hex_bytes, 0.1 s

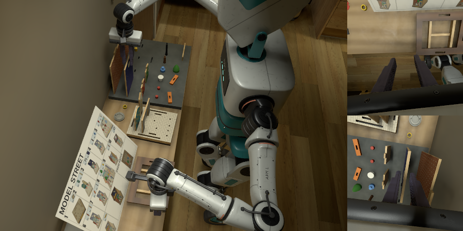R -143 1029 1009, 0 100 0, -99 0 14, 22. L 10 1049 365, 0 100 0, 3 0 100, 45. Base. Camera 1207, 5 82 57, 100 -6 0

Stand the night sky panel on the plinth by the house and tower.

801803806800800800D38800800800800800800A5F800800800
